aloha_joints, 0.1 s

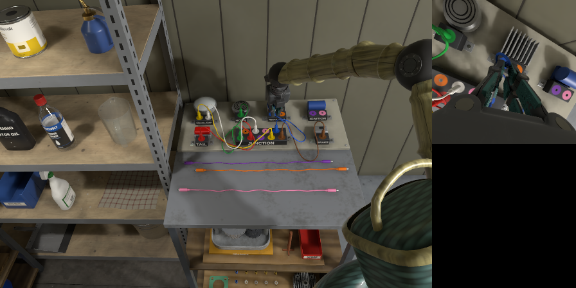R joints 130 5 27 81 -44 -43 44, 927 -54 906, 31 -3 -95, -4 -100 2, 10. Torso joints 509. Base. Camera -71 274 1845, 68 -5 -73, -17 -98 -9
[2.268, 0.079, 0.465, 1.414, -0.768, -0.747, 0.768, 0.09, 0.509, 0.000, 0.000, 0.000]

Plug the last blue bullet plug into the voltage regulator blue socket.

[2.264, 0.074, 0.462, 1.414, -0.769, -0.740, 0.773, 0.00, 0.509, 0.000, 0.000, 0.000]
